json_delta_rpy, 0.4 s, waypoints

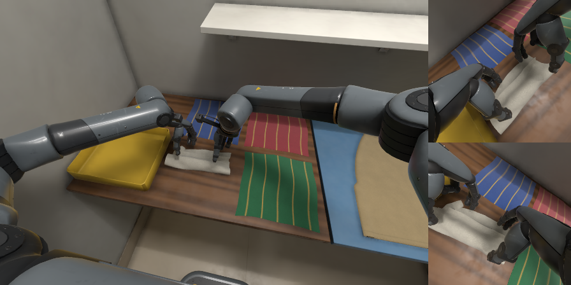R 535 87 73, -37 15 -92, 93 1 -37, 68, tips 17 5 123, 27 89 125, 6 89 125, -13 41 66. L 537 209 70, -39 -13 -91, -90 29 34, 67, tips 16 -5 124, 27 -89 124, 6 -89 125, -13 -40 66. Base. Head 11 50. Camera 125 15 627, 62 13 -77, 20 -98 0

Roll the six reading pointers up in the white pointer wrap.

{"right": {"position": {"x": -18.4, "y": 6.9, "z": -16.8}, "rotation": {"roll": 1.7, "pitch": -9.1, "yaw": -0.6}, "thumb": {"thumb_x": 0.1, "thumb_y": 0.1, "thumb_z": 0.0}, "index": {"index_x": 0.0, "index_y": -0.2, "index_z": -0.1}, "middle": {"middle_x": 0.0, "middle_y": 0.2, "middle_z": 0.0}, "ring": {"ring_x": -0.4, "ring_y": -0.1, "ring_z": -0.7}}, "left": {"position": {"x": -25.6, "y": -0.3, "z": -10.1}, "rotation": {"roll": -1.1, "pitch": -6.5, "yaw": 13.8}, "thumb": {"thumb_x": 0.1, "thumb_y": -0.8, "thumb_z": 0.0}, "index": {"index_x": -0.3, "index_y": -0.2, "index_z": 0.0}, "middle": {"middle_x": 0.0, "middle_y": -0.2, "middle_z": 0.0}, "ring": {"ring_x": -0.2, "ring_y": 0.1, "ring_z": 0.0}}, "base": {"forward": -0.1, "left": 0.0, "turn_left": 0.0}}
